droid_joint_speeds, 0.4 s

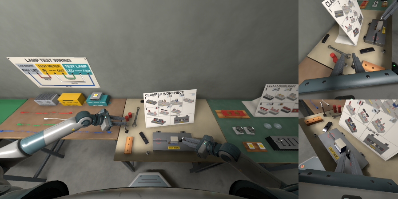R joints -25 52 -14 132 -140 45 -6, 379 -253 89, 48 47 -74, 70 -72 0, 20. L joints 21 58 -48 121 -116 42 -16, 501 187 146, 35 -63 -70, -88 -48 0, 32. Torso joints 930. Base. Head 0 48. Camera 131 0 794, 67 0 -74, 0 -100 0

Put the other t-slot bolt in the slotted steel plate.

[-0.03, 0.22, 0.12, -0.05, 0.25, -0.13, -0.03, 0.85, -0.33, -0.04, 0.08, 0.00, -0.50, -0.04, 0.37, 0.75, 0.000, 0.000, 0.000, 0.000, 0.00, 0.00]
